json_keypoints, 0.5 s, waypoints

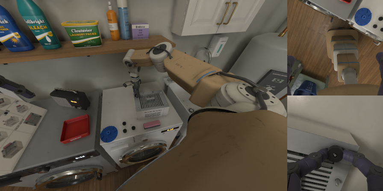R 498 -401 125, 0 0 -100, 94 -35 0, 18, tips 0 -18 146, 0 17 146. L 398 95 486, 0 0 -100, 0 -100 0, 126, tips 0 75 146, 0 -74 147. Base. Head -45 44. Camera 75 -60 647, 51 -51 -70, -71 -71 0
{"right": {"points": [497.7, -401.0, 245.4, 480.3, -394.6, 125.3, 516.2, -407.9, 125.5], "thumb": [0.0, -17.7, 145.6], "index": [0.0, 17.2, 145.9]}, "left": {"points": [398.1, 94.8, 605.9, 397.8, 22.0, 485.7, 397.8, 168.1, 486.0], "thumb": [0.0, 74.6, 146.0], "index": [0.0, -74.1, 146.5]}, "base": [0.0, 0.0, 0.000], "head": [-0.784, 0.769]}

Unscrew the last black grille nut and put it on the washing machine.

{"right": {"points": [497.6, -401.6, 246.4, 490.1, -410.1, 126.4, 505.6, -392.5, 126.5], "thumb": [0.0, 10.6, 130.6], "index": [0.0, -22.1, 121.8]}, "left": {"points": [398.6, 94.8, 605.7, 398.3, 21.9, 485.6, 398.3, 168.0, 485.8]}, "base": [0.0, -0.1, 0.000]}
